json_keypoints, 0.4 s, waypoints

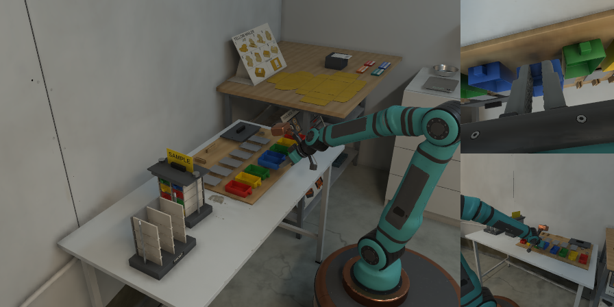R 471 -285 59, 63 -26 -73, 38 93 0, 13. Base. Camera 350 1400 1045, 18 -86 -48, -98 -20 -2
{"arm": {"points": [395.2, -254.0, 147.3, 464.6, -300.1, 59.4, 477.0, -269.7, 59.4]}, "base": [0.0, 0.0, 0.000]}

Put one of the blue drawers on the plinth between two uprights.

{"arm": {"points": [417.8, -167.7, 206.9, 489.9, -207.5, 119.0, 497.4, -188.9, 119.0]}}
